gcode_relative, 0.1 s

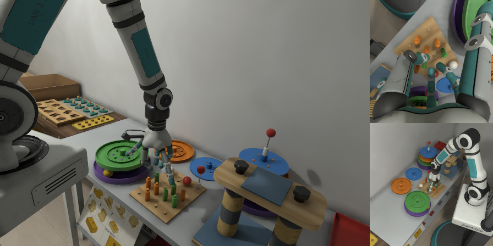R 408 -157 123, 1 0 -100, 95 -30 1, 23, tips 0 -19 146, 108 -35 134, 12 16 146, -12 16 146, -113 -37 129. Base. Camera -172 -459 583, 86 31 -40, 37 -92 9

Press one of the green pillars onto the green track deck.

G91 G1 X-6.7 Y-15.0 Z-8.7 A0.0 B0.0 C0.0 S26.5
M100 (middle) 0.8 1.0 -0.1
